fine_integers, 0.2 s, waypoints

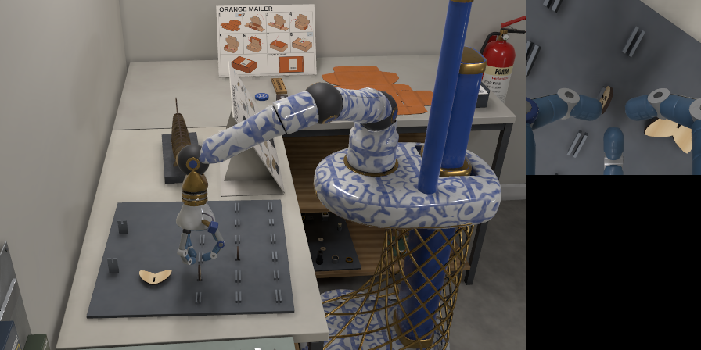R 570 358 69, 1 27 -96, 100 -5 0, 23, tips 0 -19 133, 17 10 133, -17 10 132. Base. Camera 518 1509 1030, -8 -84 -53, -100 9 1
56981,35769,6941,-21247,-20311,-2949,2337,0,-1948,13255,1717,1007,13252,-1692,1004,13234,0,0,0

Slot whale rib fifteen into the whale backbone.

57163,35574,5610,-21298,-20309,-2983,2016,0,-1648,13255,1517,907,13252,-1492,904,13234,36,-1,-1
